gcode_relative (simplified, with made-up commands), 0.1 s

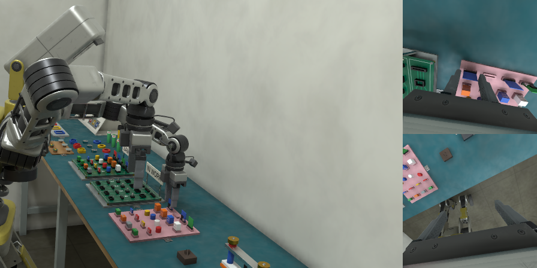R 321 -243 283, 0 0 -100, 0 -100 0, 110. L 523 172 44, 0 0 -100, 23 -97 0, 41. Base. Camera 133 -1406 695, 28 93 -24, 96 -26 12

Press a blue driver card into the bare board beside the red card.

T2 G91 G1 X0.0 Y0.1 Z-1.3
